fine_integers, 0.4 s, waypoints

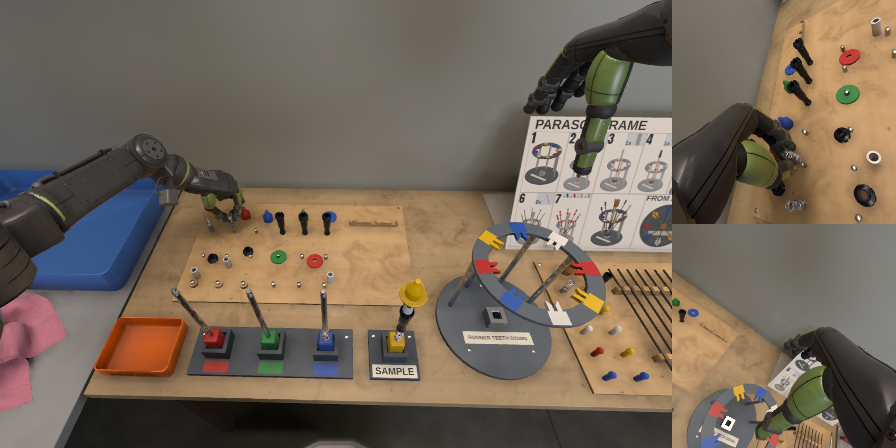R 423 -253 412, 0 0 -100, 100 0 0, 96, tips 15 -12 123, 21 106 124, 4 106 125, -13 107 122, -28 104 102. L 612 247 65, 0 0 -100, -47 88 0, 5, tips 15 -35 124, 23 -57 126, 6 -53 125, -10 -40 62, -21 -39 56. Base. Head 0 49. Camera 102 -1 618, 66 0 -75, 0 -100 0
42310,-25266,41177,-22210,-22187,13,9600,1492,-1203,12306,2112,10565,12424,394,10633,12532,-1256,10669,12163,-2815,10436,10223,61194,24730,6515,7567,-30471,58,522,1487,-3498,12427,2332,-5700,12575,642,-5340,12481,-963,-4008,6173,-2085,-3948,5559,0,0,0,-12,8500

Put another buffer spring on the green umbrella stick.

42255,-25229,41199,-22213,-22192,18,9600,1492,-1200,12307,2112,10562,12425,393,10631,12533,-1256,10666,12164,-2815,10434,10224,55118,21553,12440,5840,-30708,112,0,1590,-4501,12131,2245,-4983,12355,642,-4945,12383,-957,-4098,5698,-2093,-4051,5305,-6,4,1,-18,8495
